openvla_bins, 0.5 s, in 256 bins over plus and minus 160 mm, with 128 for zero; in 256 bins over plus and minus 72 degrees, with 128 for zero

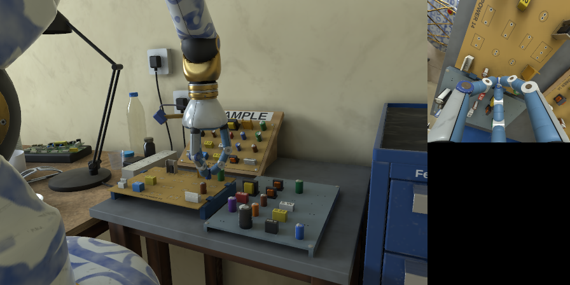R -13 55 678, 5 97 25, 48 -24 84, 8, tips 0 -12 146, 10 5 146, -11 6 146. Base. Camera 277, -5 -97 -24

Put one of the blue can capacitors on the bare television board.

107 129 148 128 128 128 0 128 128 128 128 128 128 128 128 128 128 128 128
